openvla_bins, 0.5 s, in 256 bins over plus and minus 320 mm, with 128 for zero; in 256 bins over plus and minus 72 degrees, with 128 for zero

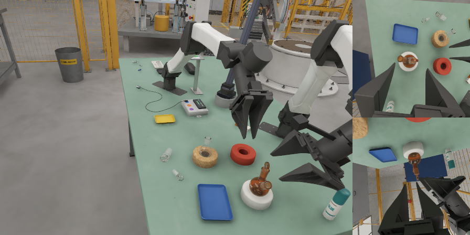R 198 47 617, 5 90 -44, 99 2 15, 24. L 249 113 544, -57 63 53, 8 -60 80, 75. Camera 500, 6 -85 -53

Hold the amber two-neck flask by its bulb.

132 130 125 128 126 127 83 127 130 128 133 124 126 255
